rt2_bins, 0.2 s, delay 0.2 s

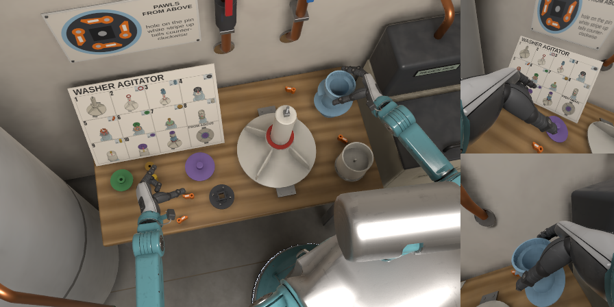R 517 -328 170, 64 53 -55, 65 -76 1, 96, tips 15 -11 123, 21 104 125, 4 105 125. L 524 269 190, 28 -77 -57, -94 -33 0, 64, tips 15 7 124, 15 -100 125, 6 -44 74. Base. Camera 109 316 1541, 27 -17 -95, -52 -86 0

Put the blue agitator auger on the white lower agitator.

0 128 128 128 128 128 128 17 128 128 128 128 128 128 128 125 128 128 128 128 128 128 128 85 128 128 128 128 128 128 128 128 128 128 128 128
